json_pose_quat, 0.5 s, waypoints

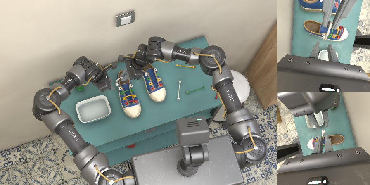R 583 105 1003, -2 50 -87, 100 4 0, 10. L 579 166 958, 2 -40 -92, -100 -3 0, 28. Base. Camera -175 261 2674, 37 -11 -92, -23 -97 3
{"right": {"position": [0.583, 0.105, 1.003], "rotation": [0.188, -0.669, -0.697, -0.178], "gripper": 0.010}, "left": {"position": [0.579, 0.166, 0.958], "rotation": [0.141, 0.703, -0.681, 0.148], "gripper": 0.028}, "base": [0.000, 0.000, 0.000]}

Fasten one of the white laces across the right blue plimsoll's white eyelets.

{"right": {"gripper": 0.000}, "left": {"position": [0.580, 0.167, 0.957], "rotation": [0.118, 0.707, -0.686, 0.126]}}
